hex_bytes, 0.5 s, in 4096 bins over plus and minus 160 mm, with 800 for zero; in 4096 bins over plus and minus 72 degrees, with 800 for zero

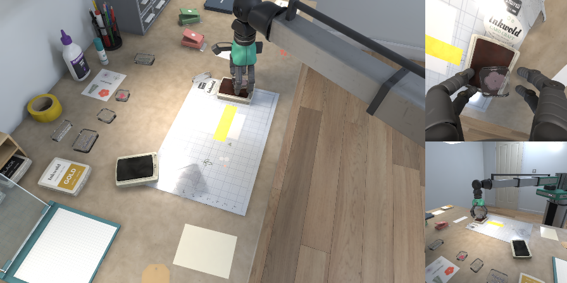R 89 671 711, 1 100 0, -11 0 99, 73, tips 18 -45 147, 18 44 146, -18 44 146, -18 -44 146. Camera 714, 0 82 58, 100 0 0

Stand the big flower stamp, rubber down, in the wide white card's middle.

7E77F08038008007E4C9B80095A7D38006687C18006687C18009987C1
